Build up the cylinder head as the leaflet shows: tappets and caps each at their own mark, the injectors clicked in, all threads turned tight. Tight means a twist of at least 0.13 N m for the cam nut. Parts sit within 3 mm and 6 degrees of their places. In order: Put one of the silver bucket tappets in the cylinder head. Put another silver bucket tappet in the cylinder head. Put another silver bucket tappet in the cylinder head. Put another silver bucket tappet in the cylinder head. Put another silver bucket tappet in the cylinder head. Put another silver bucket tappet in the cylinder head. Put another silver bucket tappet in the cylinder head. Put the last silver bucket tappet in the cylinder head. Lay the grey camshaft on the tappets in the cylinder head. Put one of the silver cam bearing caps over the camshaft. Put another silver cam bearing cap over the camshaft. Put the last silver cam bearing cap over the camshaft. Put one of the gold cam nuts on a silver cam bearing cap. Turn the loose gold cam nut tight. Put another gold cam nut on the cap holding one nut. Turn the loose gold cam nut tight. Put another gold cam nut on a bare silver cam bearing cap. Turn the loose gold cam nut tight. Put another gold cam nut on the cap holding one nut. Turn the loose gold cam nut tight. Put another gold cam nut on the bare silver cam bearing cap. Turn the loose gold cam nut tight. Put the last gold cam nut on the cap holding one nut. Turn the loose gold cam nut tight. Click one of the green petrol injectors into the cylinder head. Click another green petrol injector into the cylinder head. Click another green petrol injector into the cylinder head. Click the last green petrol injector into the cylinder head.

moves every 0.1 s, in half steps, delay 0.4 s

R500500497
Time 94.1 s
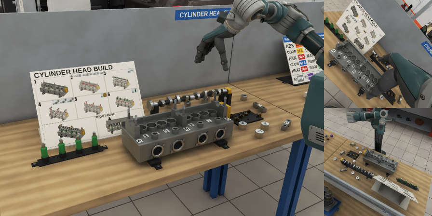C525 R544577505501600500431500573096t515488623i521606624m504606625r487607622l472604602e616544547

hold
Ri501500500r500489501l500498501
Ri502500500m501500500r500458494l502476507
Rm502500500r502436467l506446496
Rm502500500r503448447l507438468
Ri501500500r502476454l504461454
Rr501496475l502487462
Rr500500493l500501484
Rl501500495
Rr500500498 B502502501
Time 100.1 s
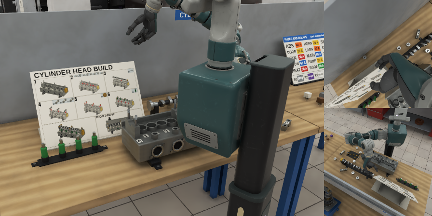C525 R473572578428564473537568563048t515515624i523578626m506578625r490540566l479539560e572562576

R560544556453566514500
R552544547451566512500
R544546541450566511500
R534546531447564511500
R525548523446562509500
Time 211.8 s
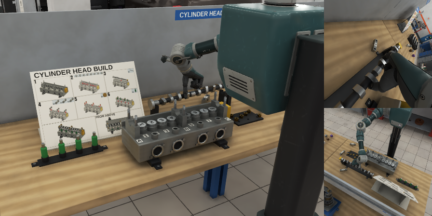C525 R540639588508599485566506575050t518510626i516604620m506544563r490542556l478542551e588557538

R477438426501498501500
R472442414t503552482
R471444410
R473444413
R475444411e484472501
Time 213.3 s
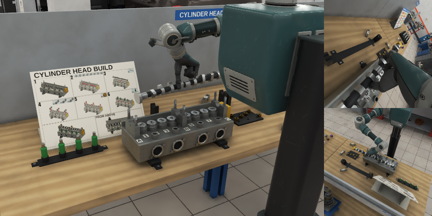C525 R527609539508599487565505575048t517513626i516607619m506545563r490542556l478541551e586543539

R492514459e469492482
R495520486e483520497
R500524500e489520500
R500516500e490514498
R499502499e496504498
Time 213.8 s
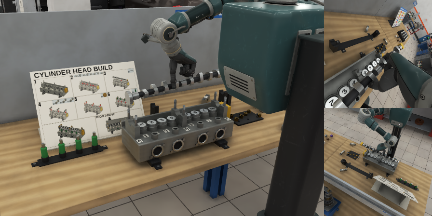C525 R522602520508599486565505576048t520513626i513607619m506545563r490542556l478541551e572521533

Re496500498
hold
R500488497
hold
R500492497501500501500
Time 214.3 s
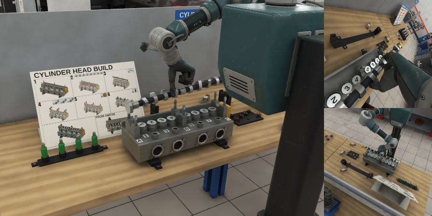C525 R521609518508599486565506576048t518513626i515608619m506545563r490542556l478541551e570525532

R496504496500500506500
R495516494497502511500
R496526496492502515500
R499530499492502515500
R500532497
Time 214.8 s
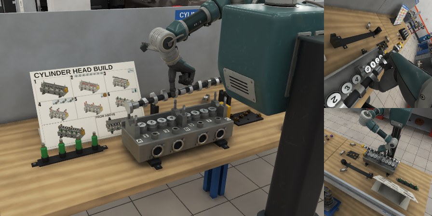C525 R521609518508599486565506576048t518513626i515608619m506545563r490542556l478541551e570525533

R500530497
R497526497
R497522497
R499516499
R500512497
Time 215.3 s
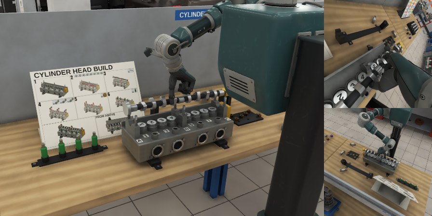C525 R520618518497598480565517574048t517514626i515608619m506545563r490542556l478541551e574531535

R500510497
R500510497
R499508499
R499502499
hold
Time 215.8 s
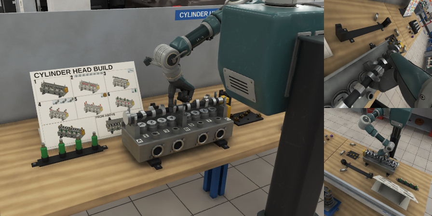C525 R520625518497598480565517575048t517514626i514608618m506545563r490542556l478541551e572536535

hold
R503502500t501533493i504449502
R506502500t500506500i500489504
R507500502499500501500t500499500i500501500
R506500500i501504499
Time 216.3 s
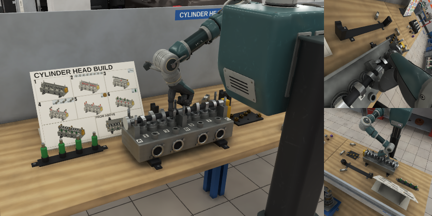C525 R520629517498598481565516575047t517514626i513609618m506545563r490542556l478541551e571538534

R506502500t500502499i500505498
R506500500t501501500i500504499
R506500500t500497499i501499503m500499505r500498503l501498502
Rt499489498i502498504m500499506r500498506l501498505
R500498500506506489500t498484497i502497504m500500507r500498506l500499504
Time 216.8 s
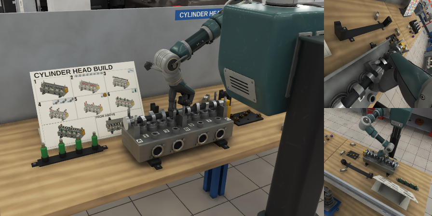C525 R520629518498598481565516575053t517509626i513609619m506545563r490542556l478541551e572538535

R496496498509512481500t498480497i501496503m500500506r500500503l500499503e453500479
R495486494508510482500t499489499m500500505r500500502l500500502
R497474494t499497501i500496502m500500504r500500502
R500458494t501502501i500495502m500500502l500500502
R503448497i500495502r500500502
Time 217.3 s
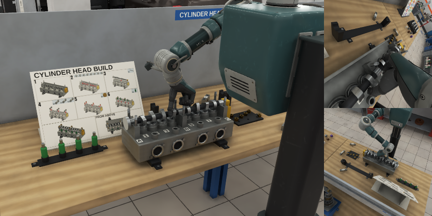C525 R522629519501599483567512573067t516495623i515610621m506544569r490540562l478540555e571538534

R500442497i500498501r500500502l500500502
R499442499t500501500i500499500r500500502
R500454497i500501500l501500502
R500470497
R499486496
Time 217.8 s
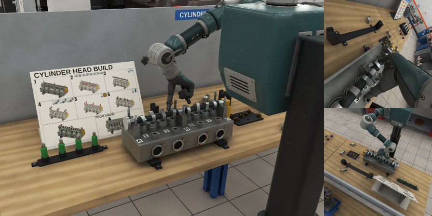C525 R521620519506599485570506571070t515489623i515605624m506544574r490540564l478539558e568533533

Ri500501500
Ri500499500
hold
R500500497
hold
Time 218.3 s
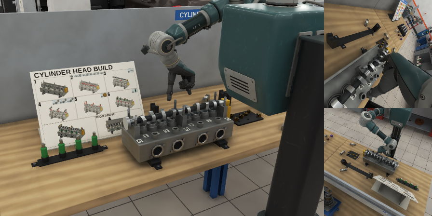C525 R521612519506599485570506571069t515490623i515605624m506544574r490540566l479539560e570527533

hold
R500500497i500504499
hold
hold
R500500497
hold
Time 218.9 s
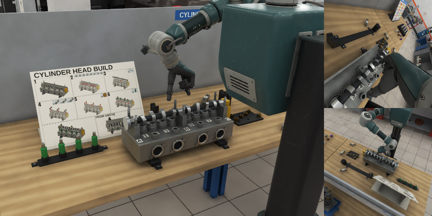C525 R521612519506599485570506571067t515490623i515600626m506544574r490540566l479539560e569527533

Ri502501500m500500507
Rt500499500i505501500m499508528
Rt500498500i507502500m499533546
Ri506502500m500556543
Rm501548525
Rm501532505
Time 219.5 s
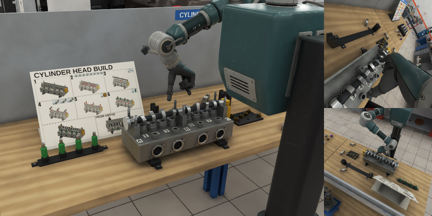C525 R521612519506599485570506571069t515490623i516604624m506543578r490540566l479539560e570528533

Rm501515499
hold
hold
hold
hold
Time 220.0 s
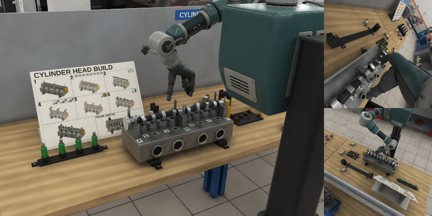C525 R521612519506599485570506571096t515488623i523605625m506600626r490540566l479539560e570528533

R500484497t500508501i501496501m500496500
R503468500t500514501i501490501m500490500
R517456512t500515501i500489500m500488500
R536456527t500513500i500493499m500488500
R563476547503504500500t500513500i500493499m500488500
R583500562503506500500t499514500i500489500m500488500
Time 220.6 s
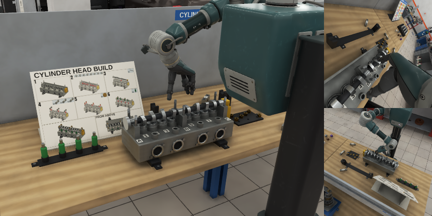C525 R521610519506599485570506571095t515492624i524601626m506604625r490540566l479539560e570527533

R592518570503508500500t500515500i500488500m500488500
R591518571504510502500t500512500i500488500m500488500
R590518570504512502500t500509500i500488500m500488500e589500510
R588518568506512500500t500501500i500488500m500489500
R588518568506512500500t500502500i500495500m500495500
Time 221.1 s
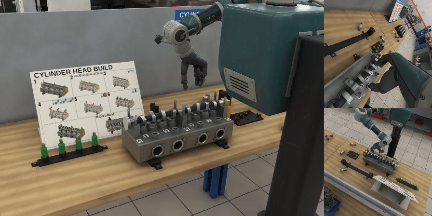C525 R535605530506599486572506569056t515514624i524585626m506585625r490540566l479539560e584522537

R591518568506512500500t500499500m500499500
R591516568506512500500t501512497i499495498m500495498r500500499l500500499
R590516570507512502500t500501500i500498500m500498500r499500500l500500499
R590518570507512502500t500507498i500496499m500496499r500500499
R590518570506512500500t501515496i499492499m500492498r500500497l500500498e577530486
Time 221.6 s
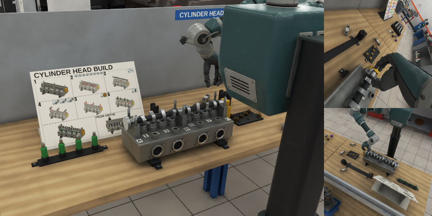C525 R556609546503599489578505563032t515523624i524570626m506570625r490540566l479539560e607522539

R590518570506512500500t500497501i500501501m500501501r500500501l500500501e574532483
R590518570506512500500m500503501r500500501e571536480
R591518568506512500500i501505501e559534481
R591516568506512500500e550522481
R590516570506512500500
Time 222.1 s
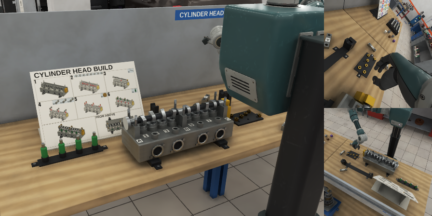C525 R582615566501600493584503554012t516536622i523563624m506563624r490540564l479539558e628526537

R588516568506512500500e535522484
R588518568506512500500e529530487
R591520568506512500500
R585532565506510500500
R577544559504506499500
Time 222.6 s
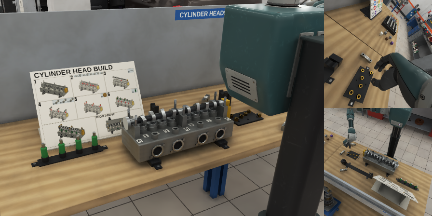C525 R603619583500600496589502546027t515525625i524568625m506568625r490540566l479539560e642533532

R554564543504504499500
R532576525
R511574509
R503560500
R499540496
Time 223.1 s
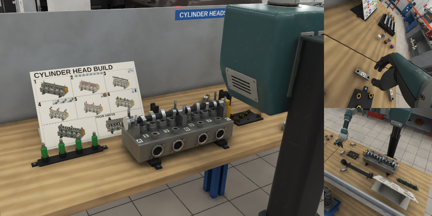C525 R627628601500600499593500537028t515525625i524568625m506568625r490540566l479539560e646539530

R499526496500500500500
R497512497
hold
hold
hold
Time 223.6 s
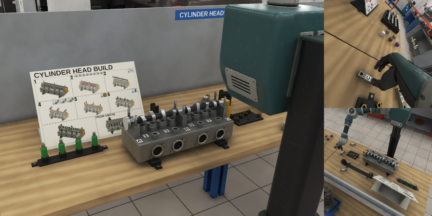C525 R630644604500600500593500537028t515525625i524568625m506568625r490540566l479539560e640548533

hold
hold
R500496497
R499496496
R499496496
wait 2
R497506494t500496500i500505500m500505500
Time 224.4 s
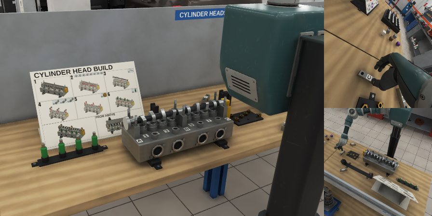C525 R630645604500600500593500537028t515525625i524568625m506568625r490540566l479539560e639549533

R497518491
R496532490500498500500t500496500
R499540490
R497540491
R497536494
R499524496
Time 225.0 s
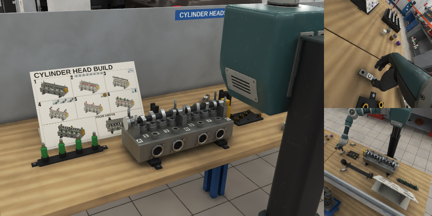C525 R629647603500600500593500537035t515522625i524572625m506572625r490540566l479539560e639549533

R502516496
R500504497
hold
hold
R499498496t500504500i500497500m500497500
